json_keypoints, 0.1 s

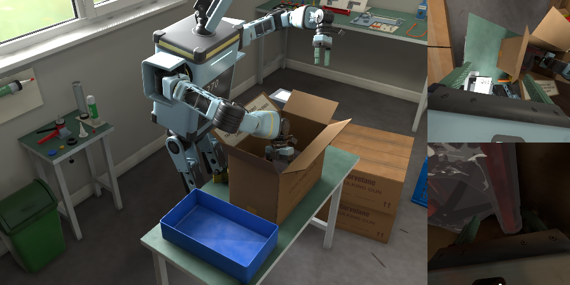R 473 -132 170, 24 -32 -92, 96 -9 28, 86. L 423 395 462, 22 -42 -88, -10 -91 41, 110. Base. Camera 1005 -1401 1293, -46 68 -57, 84 54 -3
{"right": {"points": [444.4, -92.9, 280.1, 422.6, -127.0, 155.4, 523.6, -136.5, 185.2]}, "left": {"points": [396.1, 445.4, 567.6, 416.7, 335.8, 488.9, 429.2, 453.7, 435.4]}, "base": [0.0, 0.0, 0.000]}

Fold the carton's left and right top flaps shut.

{"right": {"points": [438.4, -83.6, 319.1, 416.3, -117.9, 194.5, 517.4, -127.5, 224.1]}, "left": {"points": [396.1, 445.6, 567.2, 416.6, 336.1, 488.5, 429.1, 453.9, 435.0]}, "base": [-0.1, 0.0, 0.000]}
